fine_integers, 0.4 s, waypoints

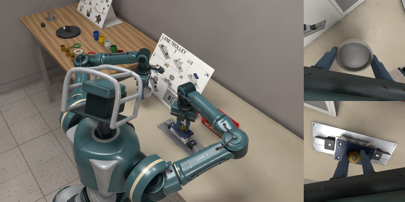R 394 -57 72, -1 0 -100, 34 -94 0, 29. L 429 240 87, 0 1 -100, -84 -54 0, 80. Base. Camera -360 -650 1029, 52 55 -65, 73 -69 0
39449,-5709,7183,30929,5488,-159,2881,42900,24009,8654,-27551,14983,20,8034,0,0,0

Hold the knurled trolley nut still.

39446,-5701,7183,30800,-5705,-82,1825,42904,23997,8673,-27554,14976,20,6956,-11,-2,1
